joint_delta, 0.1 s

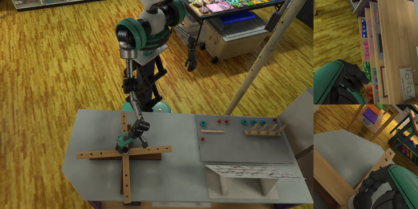R joints 23 21 29 74 -31 -98 77, 374 -619 957, 0 0 -100, -48 -88 0, 27, tips 15 26 124, 25 68 125, 7 69 125, -10 40 58, -21 40 53. L joints -53 25 21 132 65 -56 62, 238 217 946, 12 -90 -41, -59 -40 70, 52, tips 15 -13 124, 21 -80 125, 4 -81 125, -12 -80 121, -27 -83 110. Torso joints 409. Base. Camera 764 -928 2077, -34 49 -80, 76 65 8

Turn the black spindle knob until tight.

R635514520316417421711485t501518495i498489497m499490497r500501499l500501498 L499500501500501500499500t500501500i500500500m500499500r500500500l500501500 B500500500
